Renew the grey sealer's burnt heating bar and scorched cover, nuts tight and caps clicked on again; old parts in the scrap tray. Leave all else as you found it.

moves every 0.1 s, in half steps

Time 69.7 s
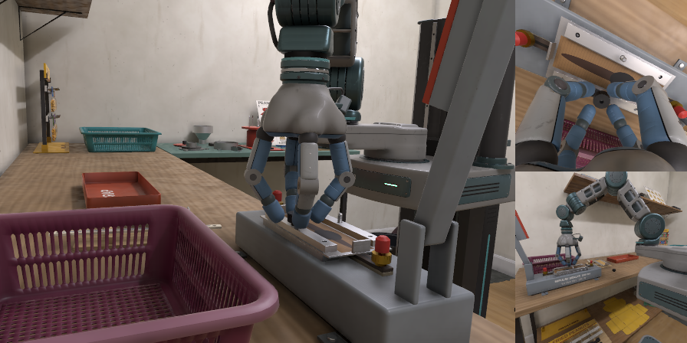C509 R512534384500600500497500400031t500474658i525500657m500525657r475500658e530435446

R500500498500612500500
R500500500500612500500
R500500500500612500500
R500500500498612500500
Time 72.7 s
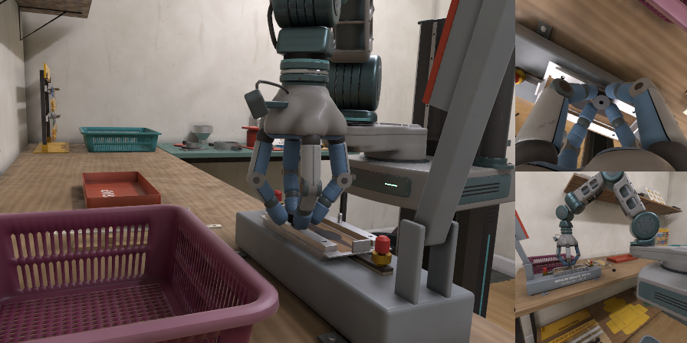C509 R512534384500600500484500599022t500480658i521500658m500521657r479500658e534431442

R500500500500444500500t500504500i494500500m500495500r505500500
R500500502500412500500t500502499i499500500m500499500r501500500
R500500502500398500500t500506497i493500496m500492496r508500496
R500500502500396500500t500511494i486500492m500486492r514500492
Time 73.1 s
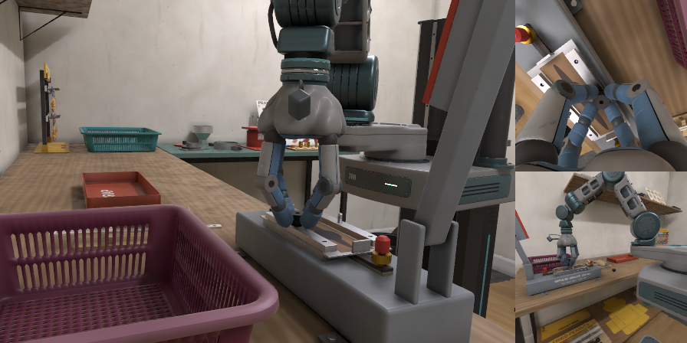C509 R512534384500600500433500575019t500481658i520500658m500520658r481500658e533432442

R500500500500396500500t500514493i481500490m500481490r519500490
R500498500500396500500i482500490
R500498500500396500500r517500491
R498498500500394500500e490508510
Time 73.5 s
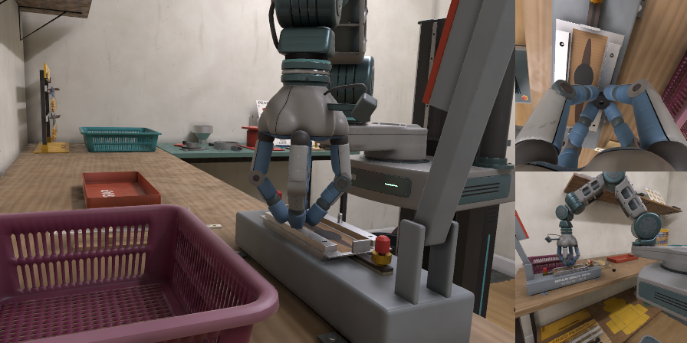C509 R512534384500600500400500506017t500482658i518500657m500519657r482500657e532433443

R498498500500394500500m500483491
R498498500500396500500
R500498500500396500500
R498498500500396498500
